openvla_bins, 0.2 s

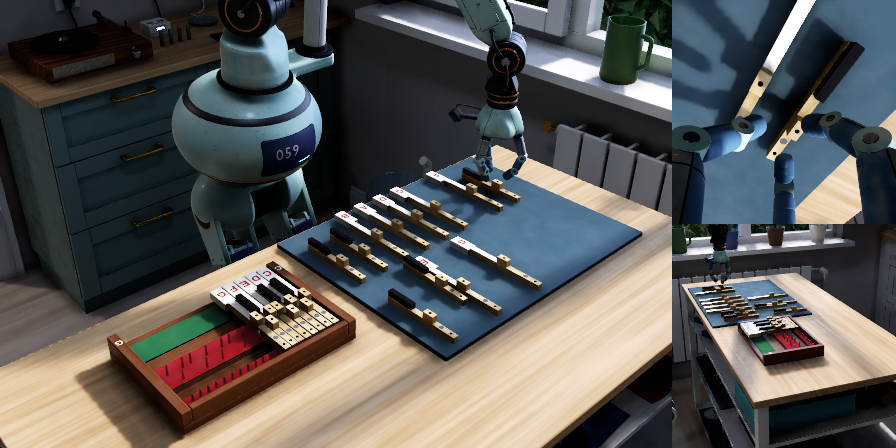R 328 -109 1656, 0 86 52, 74 -35 57, 35, tips 0 -25 146, 22 12 147, -22 13 147. Base. Camera 837, -1 -85 -52

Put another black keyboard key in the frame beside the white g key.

129 134 132 128 129 128 62 128 128 128 128 128 128 128 128 128 128 128 128
